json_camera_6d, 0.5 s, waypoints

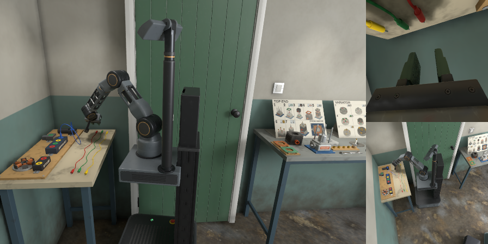R -616 0 1625, -10 35 93, -99 -11 -6, 30. Base. Camera 631, 5 -95 -32
{"arm": {"position": [-0.616, 0.000, 1.625], "rotation": [-0.076, 0.930, -0.360, -0.992, -0.106, -0.065], "gripper": 0.030}, "base": [0.000, 0.000, 0.000]}

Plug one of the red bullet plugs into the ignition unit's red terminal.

{"arm": {"position": [-0.613, 0.029, 1.633], "rotation": [0.017, 0.981, -0.193, -0.991, -0.009, -0.134], "gripper": 0.030}, "base": [0.000, 0.000, 0.000]}
